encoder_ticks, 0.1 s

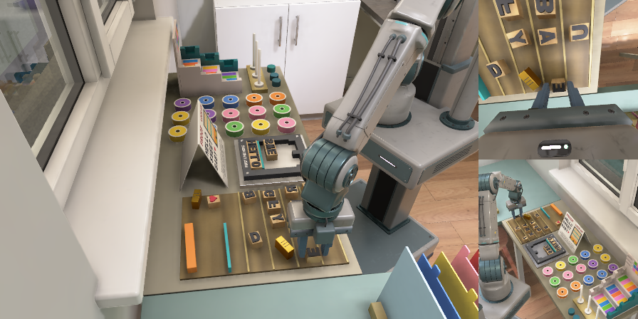R joints -42 41 -19 95 17 48 -47, 544 257 30, 0 0 -100, -88 47 0, 35. Torso joints 453. Base. Camera 883 545 633, -39 -65 -65, -85 53 -2
1575,2511,1828,3125,2242,2591,1513,35,453,0,0,2048

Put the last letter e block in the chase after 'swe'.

1576,2513,1829,3125,2242,2589,1513,20,453,0,0,2048
